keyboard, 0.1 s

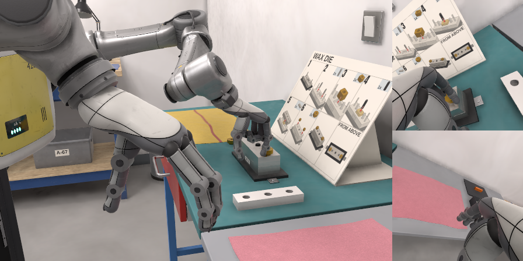R -52 226 422, 0 100 0, 96 0 -28, 104, tips 9 -10 133, 25 112 135, 7 113 135, -11 113 131. L 123 353 904, 0 100 0, -90 0 -43, 28, tips 14 -20 134, 17 -81 136, 7 -47 80, -11 -43 71. Base. Camera 1278, -1 31 95, 100 4 0

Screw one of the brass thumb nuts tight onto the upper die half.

L> r6 s1 x4 thumb 0 -1 -1 index 0 3 -1
